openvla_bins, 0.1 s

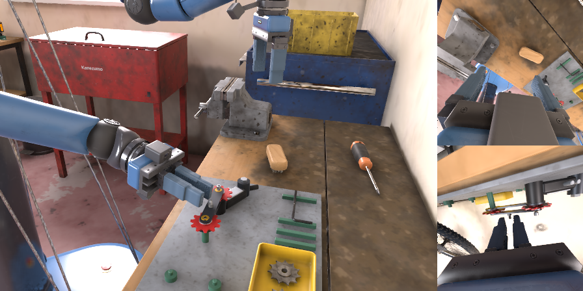R -30 79 580, 83 41 -39, 54 -37 76, 16. L 110 -168 791, -2 89 45, 25 44 -86, 94. Base. Camera 1202, 2 -90 -45

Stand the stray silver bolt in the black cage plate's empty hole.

130 129 127 128 128 128 43 128 128 128 128 128 128 255 128 128 128
